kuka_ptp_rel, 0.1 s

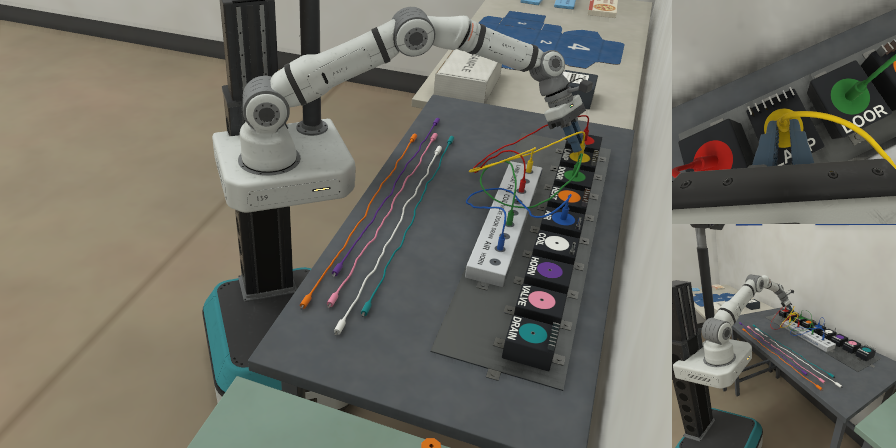R joints -81 59 53 -36 49 70, 281 778 85, 50 30 -81, 52 -86 0, 12. Torso joints 479. Base. Camera 1651 -252 994, -78 21 -59, 26 96 0

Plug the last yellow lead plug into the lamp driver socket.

PTP_REL {A1 -0.06, A2 0.40, A3 0.01, A4 -0.22, A5 -0.28, A6 0.37}
GRIP(0.0)
